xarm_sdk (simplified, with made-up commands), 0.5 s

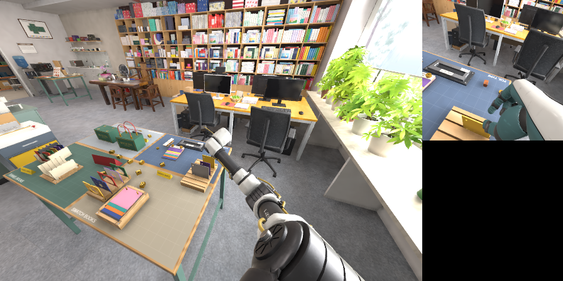R 543 -576 200, 40 14 -91, 38 -92 2, 4, tips 15 33 125, 16 60 125, 6 44 74, -10 40 66, -21 39 59. Base. Head -46 32. Camera 55 -72 712, 59 -60 -54, -72 -70 0
arm.set_servo_cartesian([543.1, -576.5, 200.4, 178.5, -25.1, 23.2])
arm.set_gripper_position(34)
arm.move_thumb(15.2, 33.2, 124.5)
arm.move_index(15.8, 60.3, 125.3)
arm.move_middle(6.1, 43.8, 74.2)
arm.move_ring(-10.0, 40.3, 65.9)
arm.move_little(-21.2, 39.2, 59.3)
base.move(0.0, 0.0, 0.0)
head.move(-45.8, 32.3)

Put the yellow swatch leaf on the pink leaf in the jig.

arm.set_servo_cartesian([543.3, -575.9, 200.6, 178.5, -25.1, 23.2])
arm.set_gripper_position(33)
arm.move_thumb(15.3, 33.1, 123.9)
arm.move_index(15.6, 60.9, 125.4)
arm.move_middle(6.0, 43.7, 74.5)
arm.move_ring(-10.1, 40.4, 66.4)
arm.move_little(-21.1, 39.3, 59.7)
base.move(-3.5, -16.8, 1.2)
head.move(-45.6, 32.3)
